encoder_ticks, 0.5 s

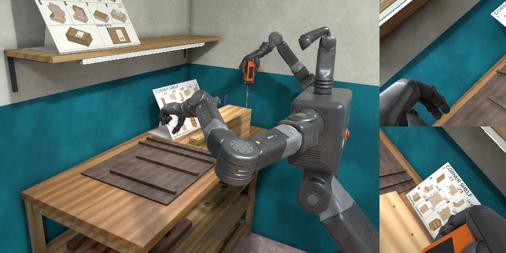R joints 87 71 -36 95 89 -97 1, 447 -417 377, 6 1 -100, 94 34 6, 34, tips -3 21 122, 22 66 125, 7 74 126, -13 68 122, -28 68 109. L joints 86 77 -68 126 58 -52 44, 496 270 272, 41 -11 -91, -88 23 -42, 38, tips 15 -20 124, 24 -73 125, 6 -73 125, -10 -40 66, -21 -39 60. Torso joints 263. Base. Camera -141 1244 689, 46 -82 -34, -86 -50 3
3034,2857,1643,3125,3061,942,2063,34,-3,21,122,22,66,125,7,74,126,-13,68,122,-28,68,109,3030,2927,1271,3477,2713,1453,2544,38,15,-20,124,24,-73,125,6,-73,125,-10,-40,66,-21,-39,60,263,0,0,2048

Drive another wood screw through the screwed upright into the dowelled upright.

2997,2878,1646,3150,3069,981,2068,19,3,47,116,21,54,121,6,64,123,-12,64,121,-28,68,109,3030,2927,1271,3477,2713,1453,2544,38,15,-20,124,24,-74,125,6,-74,125,-10,-40,67,-21,-39,60,263,0,0,2048
